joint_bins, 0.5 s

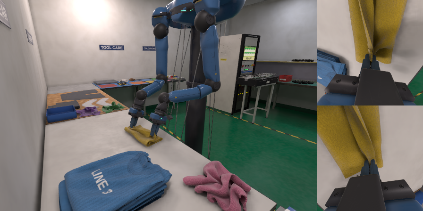R joints -29 -8 91 -10 -64 -62, 422 -64 815, 37 2 -93, 93 7 37, 7. L joints -19 -19 103 -10 -64 -72, 381 146 831, 38 3 -93, -92 8 -38, 7. Torso joints 796. Base. Camera 830 895 1278, -52 -80 -29, -84 55 -1

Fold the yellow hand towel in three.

136 146 121 147 86 111 126 128 128 128 128 128 128 17 128 128 128 128
